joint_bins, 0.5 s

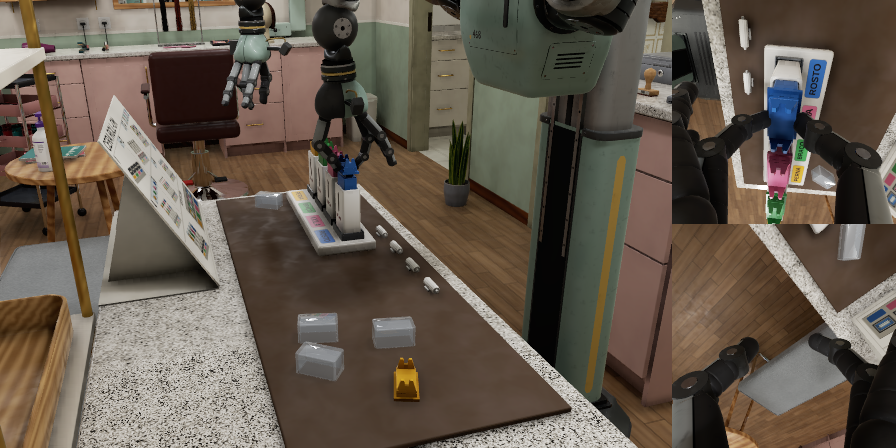R joints 124 41 -127 95 -74 24 85, 563 -298 981, 1 0 -100, 59 81 1, 45, tips 0 -32 145, 23 99 132, 0 30 147, -23 103 129. L joints 115 25 -115 111 -69 19 -7, 465 104 928, -6 0 -100, 100 -2 -6, 16, tips 0 17 144, 23 -79 144, 0 -17 146, -23 -86 141. Torso joints 686. Base. Camera 757 1137 1231, -24 -90 -37, -96 26 -3

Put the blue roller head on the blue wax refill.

128 127 128 126 128 129 127 92 128 128 128 128 128 128 128 128 128 128 128 128 126 126 122 126 134 125 128 2 128 128 128 128 128 128 128 128 128 128 130 129 128 128 128 128
